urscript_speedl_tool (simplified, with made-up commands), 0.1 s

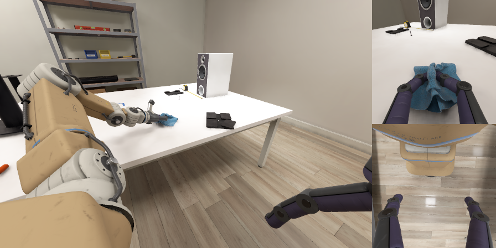R 142 175 28, -15 99 -8, -46 0 89, 126, tips 0 -74 146, 0 74 147. L -127 328 721, 47 37 80, 86 0 -51, 1, tips 0 8 145, 0 -10 146. Camera 361, 0 46 89, 100 0 0

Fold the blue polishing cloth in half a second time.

right: speedl(in_tool([0.000, 0.000, 0.000, 0.00, 0.00, 0.00]), a=5)
right: rq_move(0)
right: set_thumb([0.000, 0.000, 0.000])
right: set_index([0.000, 0.000, 0.000])
left: speedl(in_tool([0.104, -0.021, -0.042, 0.06, -0.04, 0.13]), a=5)
left: rq_move(255)
left: set_thumb([0.000, 0.000, 0.000])
left: set_index([0.000, -0.015, 0.010])
